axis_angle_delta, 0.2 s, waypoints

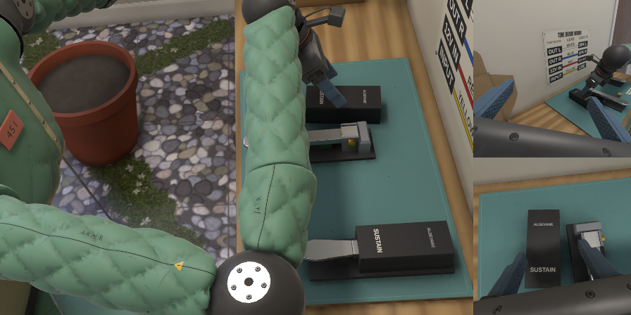R 729 48 895, 52 -6 -85, 7 -99 11, 77. L 577 399 1089, 76 -65 -7, -64 -71 -29, 110. Base. Camera 624 -790 1691, -7 65 -76, 100 -1 -10

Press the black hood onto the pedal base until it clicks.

right position: -0.1 1.1 -0.1; rotation: 0.49 0.00 -0.87 9.2; gripper: 8.2
left position: 0.0 0.0 0.0; rotation: 0.91 -0.40 -0.11 0.1
base: 0.0 0.0 0.0
